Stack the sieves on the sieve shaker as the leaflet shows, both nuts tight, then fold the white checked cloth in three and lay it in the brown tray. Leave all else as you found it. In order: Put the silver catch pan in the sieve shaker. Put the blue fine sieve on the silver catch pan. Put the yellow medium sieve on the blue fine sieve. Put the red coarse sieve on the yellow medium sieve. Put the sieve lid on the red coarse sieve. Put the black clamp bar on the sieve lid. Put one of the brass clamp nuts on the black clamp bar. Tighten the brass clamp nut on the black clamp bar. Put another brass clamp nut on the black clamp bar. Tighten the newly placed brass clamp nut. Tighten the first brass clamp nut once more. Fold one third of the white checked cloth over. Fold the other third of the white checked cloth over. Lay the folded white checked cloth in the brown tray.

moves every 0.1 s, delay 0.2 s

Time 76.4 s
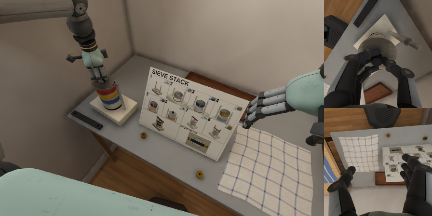C552 R571577294500600500411500546112t500435645i523564647m500564647r477564647e626496243 L437618384500600500480500598021t500518645i523495643m500479648r477496644e404527320

Lt500501500m500499500r500498500
Lt500504500i500496500m500497500r500496500
Lt500508500i500489501m500493499r500489501
Lt500513500i500483502m500489499r500482502
Lt500516501i500483503m500488500r500482503
Lt500516501i500484503m500494500
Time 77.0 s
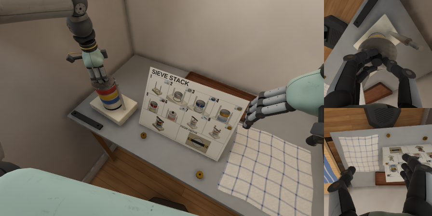C553 R571577294500600500411500546112t500435645i523564647m500564647r477564647e626496243 L437619383500600500480500598026t500520644i523490644m500477647r477491644e403527320

Lt500513501i500486503m500501500
L500500499499500503500t500498501i500494502m500505500r500499500
L501497499498500508500t500496500i500497502
L502496499499500509500i500500501m500505500r500501500
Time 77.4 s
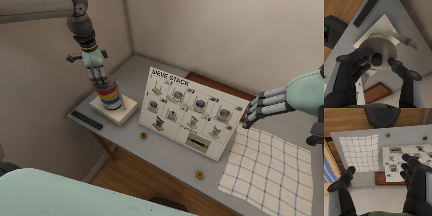C553 R571577294500600500411500546112t500435645i523564647m500564647r477564647e626496243 L437619383499600500481500598050t500535645i523477645m500467647r477474647e403527320

Lt500495500m500504500
L501498499500500501500t500499500m500501500
Lt500493499i500504499m500503499r500504499
Lt500499500i500501500m500502500r500501500
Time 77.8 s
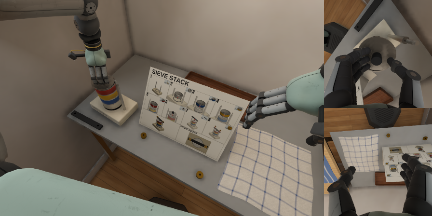C553 R571577294500600500411500546112t500435645i523564647m500564647r477564647e626495242 L438618383490599499481499598041t500531645i523474647m500472647r477474647e409525323

L500499499t500496500i500504500m500505500r500504500
Lt500494500i500506500m500507500r500507500
Lt500491500i500510500m500510500r500510500
Lt500489500i500510500m500499500r500510500
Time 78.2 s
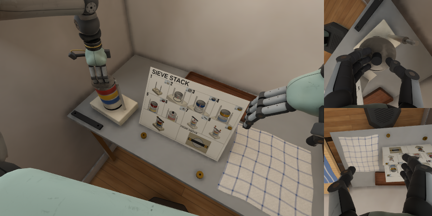C553 R571577294500600500411500546112t500435645i523564647m500564647r477564647e626496242 L438618384490599498481500598034t500527645i523476646m500476646r477477646e410525323

Lt500490500i500504500r500505500
Lt500501500m500501499r500501500
Lt500497498i500501499m500509498r500501499
L500499498t500492496i500505498m500513497r500504498
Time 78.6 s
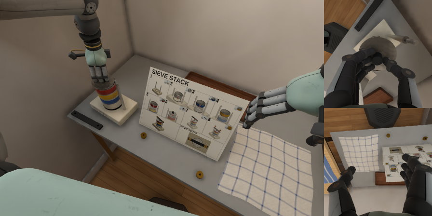C553 R571577294500600500411500546112t500435645i523564647m500564647r477564647e626496242 L438617384490599498481500598023t500518645i523486646m500477647r477487647e410525323

Lt500487494i500507497m500513496r500506497
Lm500512497
Lt500487495r500504499
Lt500488496m500513497
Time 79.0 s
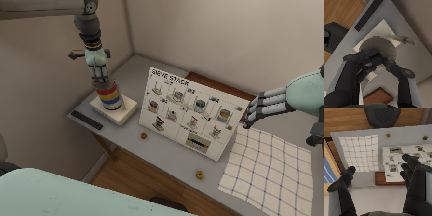C553 R571577294500600500411500546112t500435645i523564647m500564647r477564647e626495242 L438618383490599498481500598020t500517644i523491644m500479647r477491644e410525323

Lt500489496i500501500m500514496
Lm500515496
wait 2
L499497498501500497500
L499494498501500494500
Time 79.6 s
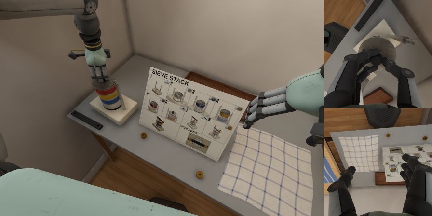C553 R571577294500600500411500546112t500435645i523564647m500564647r477564647e626496242 L438617383490599498481500598020t500516644i523493643m500478647r477494644e410525323

L501494499501500493500
L503495499502500494500t500489496i500501500m500517495r500501500
L502497499
hold
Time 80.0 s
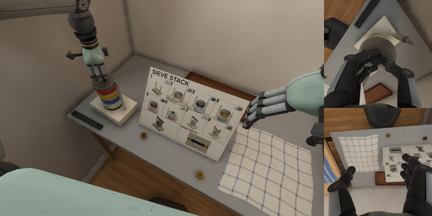C553 R571577294500600500411500546112t500435645i523564647m500564647r477564647e626496242 L438616383498600499481500598020t500515643i523493643m500478648r477494644e406525321

hold
Li500501500m500518494r500501500
hold
hold
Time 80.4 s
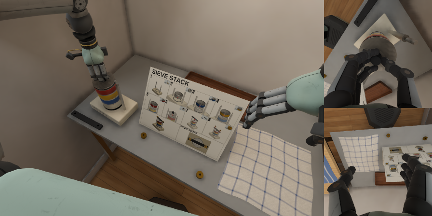C553 R571577294500600500411500546112t500435645i523564647m500564647r477564647e626495242 L439616384500600500481500598020t500515644i523494643m500477648r477495644e404526320

L501499498
hold
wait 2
L500499499496500499500
L500499500492500498500m500519493
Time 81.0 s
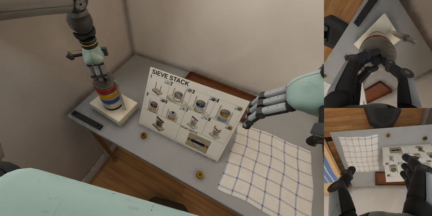C553 R571577294500600500411500546112t500435645i523564647m500564647r477564647e626495242 L439616383500600500481499598020t500515644i523495643m500477648r477495644e404526320

L500500502492500498500
L500501501493500499500
L500501500
L500502498
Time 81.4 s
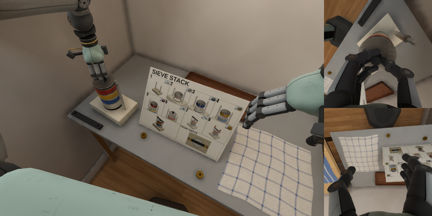C553 R571577294500600500411500546112t500435645i523564647m500564647r477564647e626496242 L439616384502600493481507598020t500515644i523495643m500478648r477496644e409526323

L500503498
L500503498
hold
hold
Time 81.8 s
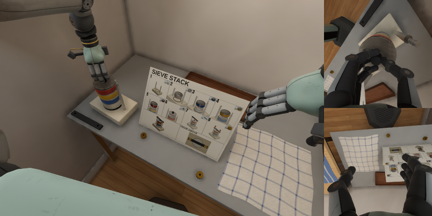C553 R571577294500600500411500546112t500435645i523564647m500564647r477564647e626495242 L439618384502599488481512597020t500515644i523495643m500478648r477496644e411527325

hold
hold
L500500498
hold
